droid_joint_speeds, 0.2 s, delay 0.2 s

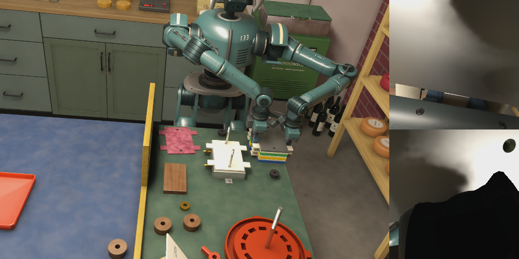R joints 106 -13 -120 76 -64 63 169, 412 120 36, 0 1 -100, 100 0 0, 33. L joints 80 59 -93 113 -100 82 145, 412 253 12, 0 0 -100, -100 0 0, 26. Torso joints 383. Base. Camera 1625 -255 989, -80 9 -60, 3 99 11

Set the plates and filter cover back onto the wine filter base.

[-0.05, -0.02, -0.04, -0.03, -0.02, -0.03, -0.01, 0.70, 0.00, 0.00, 0.00, 0.00, 0.00, 0.00, 0.00, 0.85, 0.000, 0.000, 0.000, 0.00]
